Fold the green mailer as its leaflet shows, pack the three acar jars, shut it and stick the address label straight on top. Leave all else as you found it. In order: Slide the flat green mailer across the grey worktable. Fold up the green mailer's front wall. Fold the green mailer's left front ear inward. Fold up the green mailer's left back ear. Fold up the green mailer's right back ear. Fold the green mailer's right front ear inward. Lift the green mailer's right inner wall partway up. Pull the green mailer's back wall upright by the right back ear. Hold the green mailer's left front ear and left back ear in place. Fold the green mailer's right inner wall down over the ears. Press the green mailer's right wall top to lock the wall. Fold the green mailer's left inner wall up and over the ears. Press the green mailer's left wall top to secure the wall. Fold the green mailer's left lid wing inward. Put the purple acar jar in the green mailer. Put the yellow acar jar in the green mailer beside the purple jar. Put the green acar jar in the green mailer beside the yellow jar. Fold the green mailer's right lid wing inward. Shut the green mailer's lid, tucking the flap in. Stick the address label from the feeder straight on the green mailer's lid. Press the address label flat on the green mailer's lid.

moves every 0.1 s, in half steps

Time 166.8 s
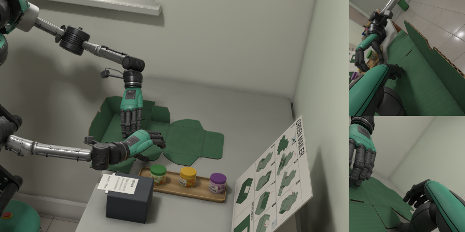C527 R506733651554567551548426547044t513516625i521574625m504575625r488575622l472577609e389718626 L486740696520598498512499599096t512514621i521389621m504389622r488388619l472390598e424697780

R502484504t505501500
R503478505 Lt503498501i500502501
R504472511t505504500 Lt502497502i500503501m500501501
R504468517t505505499 Lt502496502
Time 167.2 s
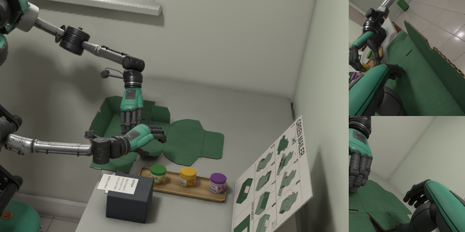C527 R506728652554567551548426547045t514515625i521574625m504575625r488575622l472577609e389718625 L486740696520598498512500599096t512514621i521390621m504389622r488388619l472390598e424697780

R505472522t505506499 Lt503497501
R507474529t505507499 Lt503499501i500501501
R506478534 Lt503500500
R506484536t505505500 Li501500500m501499500
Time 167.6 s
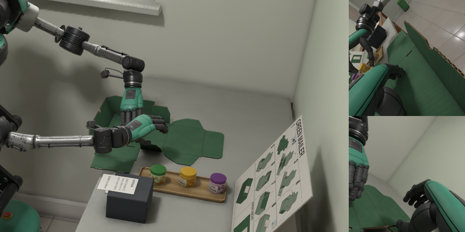C527 R507722657554567551548426547039t515521624i521574625m504575625r488575622l472577609e389717625 L486740697520598498512500599096t513515621i520390622m503390622r488388619l472390598e424697780

R507490538t504503500 Lt502501500
R506498521t503500501 Li501499500
R502512486t502497501
R498526459t500496501
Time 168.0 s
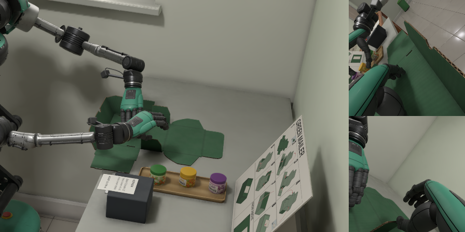C527 R507721657554567551548426547035t518525624i521574625m504575625r488575622l472577609e390717625 L486740697520598498512500599096t512516621i521389622m504389622r488388619l472390598e424697780

R497536451499500502500t500494501
R499540455495500506500t499494501 Lt503501499
R501540459488500514500t499495501 Li500500499
R502530470488500514500t498499500
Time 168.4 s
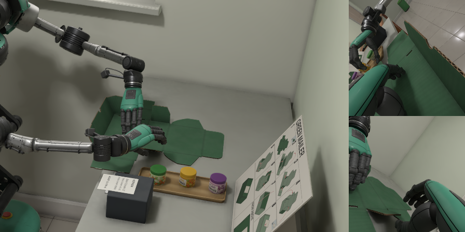C527 R506729648549573548552431550041t517518625i521574625m504575625r488575622l472577609e390716623 L486740697520598497512500599096t513517620i521389621m504389622r488388619l472390598e424697780

R503514484 Lm500499500
R503506497497500503500 Lt502497502i500502501m500500501
Lt502492503i500504502m500501501
Lt502489504i500505502m500502501
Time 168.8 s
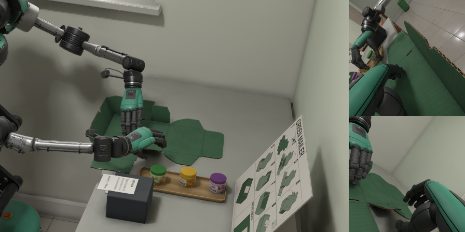C527 R506730647548574547554433551041t516519625i521574625m504575625r488575622l472577609e390715622 L486740697520598497512500599096t513516620i521390621m503389622r488388619l472390598e424697780

R506508505496500502500 Lt502491503i500504502
R516520516492498506500 L500518503t503494502i500502501m501501500
R519524530492498509500 Lt503496501
R516518540 Lt503498501i501501500m501500500
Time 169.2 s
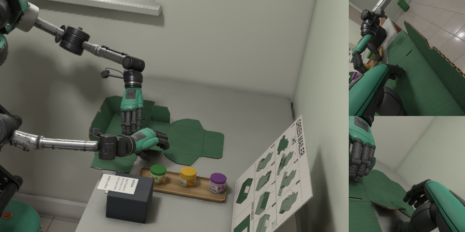C527 R508734651544578544556438555041t516519625i521574625m504575625r488575622l472577609e393713623 L486740697520598498512500599096t513516620i521390622m504389622r488388619l472390598e424697780

R512502542496500505500 Lt503499501
R510486540493500505500 Li501500500
R512474544488498511500 Lt502500500
R513470550482498519500 Lm500499500
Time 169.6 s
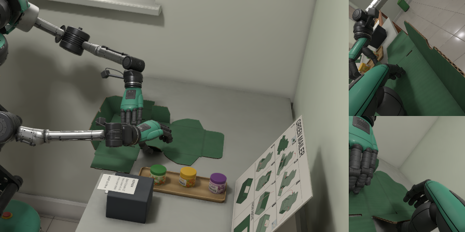C527 R510731660539583539559445559041t515519625i521574625m504575625r488575622l472577609e396712625 L486740697520598497512500599096t513517620i521390621m504389622r488388619l472390598e424697780

R514472554477498525500e541456498
R513482556474498525500t500501500e545452509
R515496557475498523500t500502500e546456523 Lt502500500i500499500
R513510558475500523500t500503499e546458539
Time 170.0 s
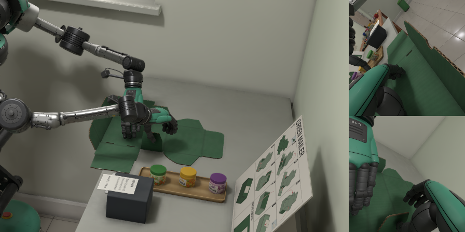C527 R512729671523594524566467568042t514517625i521574625m504575625r488575622l472577609e405703627 L486740697520598497512500599096t513517620i521389621m504389622r488388619l472390598e424697780

R511520552482500519500t501504499e536470538
R507522538489500509500
R503530524
R503532518
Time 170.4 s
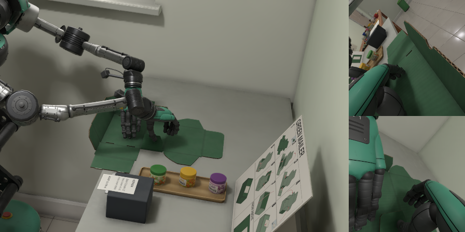C527 R513734678517597517568476569040t514520624i521574625m504575625r488575622l472577609e410699633 L486740697520598498512500599096t512517620i521389621m504389622r488388619l472390598e424697780

R504526514t502502500
R504514508
Rt502501501
hold
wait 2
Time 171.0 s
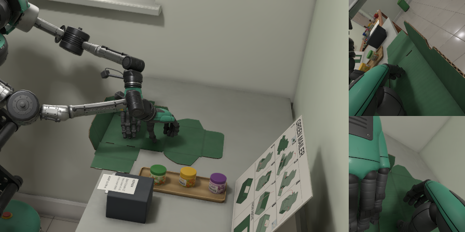C527 R513735679517597517568476569040t514520625i521574625m504575625r488575622l472577609e410699635 L486740697520598497512500599096t512517620i520389621m503389622r488388619l472390598e424697780

R501498493
R501478480
R500466466t502500500
R498466459
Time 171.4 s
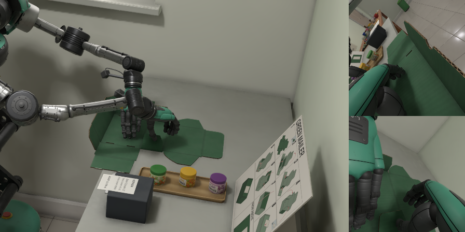C527 R513731676517597517568476569039t516521625i521574625m504575625r488575622l472577609e410699632 L486740697520598498512500599096t512517620i520389621m504389622r488388619l472390598e424697780

R496476449
R496476434t499499500
R495478428t498499500
R495476435
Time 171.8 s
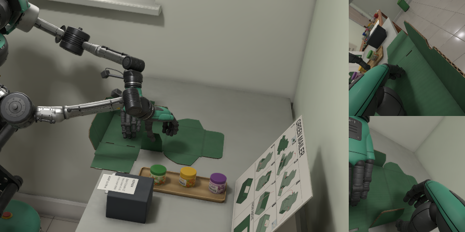C527 R512726663517597517568476569039t516520625i521574625m504575625r488575622l472577609e408698626 L486740697520598498512500599096t512517620i520389621m504389622r488388619l472390598e424697780

R498482456
R500492479
hold
R503502500
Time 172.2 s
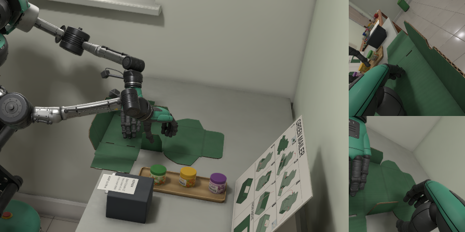C527 R511723657517597517568476569040t515520625i521574625m504575625r488575622l472577609e407697623 L486740697520598498512500599096t512517620i520389621m504389622r488388619l472390598e424697780

hold
R492490501500502500500
R471468504500506500500
R454452505501510498500t500499500i500501500r500501500
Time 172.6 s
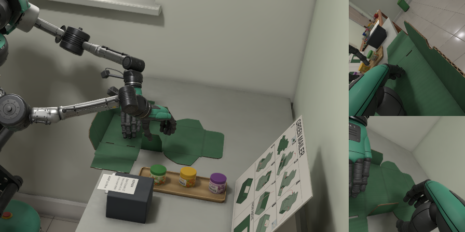C527 R508720658518597517569476568040t515520625i521574625m504575625r488575622l472577609e405698621 L486740697520598498512500599096t513517620i521389621m504389622r488388619l472390598e424697780

R448448506501510498500
R448450506500510500500
R451452506500510500500
R454460505500512500500t500499500i500501500m500501500l500501500
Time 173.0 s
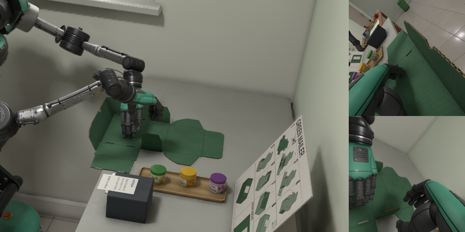C527 R497709659520597515574475563041t515519625i521575625m504575625r488576622l472577609e397700612 L486740697520598497512500599096t512517620i521389621m504389622r488388619l472390598e424697780

R456472505503514500500e469500469
R455484507501518498500t500498500m500502500r500501500l500502500
R451496508501524498500i500501500
R447508510501530498500t500498500i500502500m500502500r500502500l500502500
